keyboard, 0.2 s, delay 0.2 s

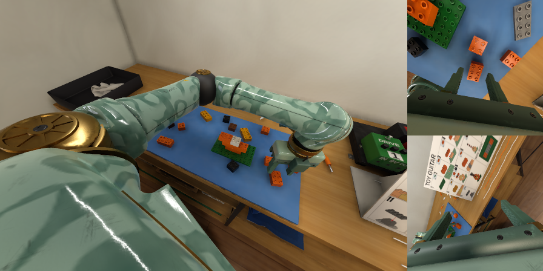R 458 169 -170, 34 75 57, 27 51 -82, 110. L 245 404 203, 0 100 0, 99 0 -12, 51. Base. Head 47 49. Camera 466, 0 75 66, 100 0 0

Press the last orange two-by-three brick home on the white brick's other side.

L> a1
